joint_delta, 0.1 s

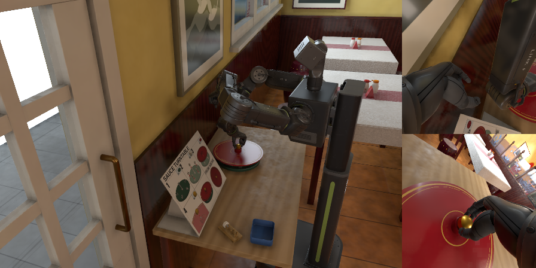R joints 107 -17 -139 79 -48 81 6, 408 8 91, -1 0 -100, -43 -90 0, 25, tips 14 20 104, 20 58 105, 5 57 104, -8 34 50, -18 33 45. L joints 128 53 -108 121 93 -60 40, 468 131 360, -1 -1 -100, -87 50 0, 24, tips 13 -14 104, 13 -65 105, 5 -36 63, -8 -34 55, -17 -33 50. Torso joints 683. Base. Camera -182 1426 994, 44 -76 -47, -87 -49 -3

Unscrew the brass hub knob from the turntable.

R523511544641250473368485t498516496i499491497m500494498r500500499l500500499 L500499500500499500501501t500500500i500500500m500500501r500500500l500500500 B500500500
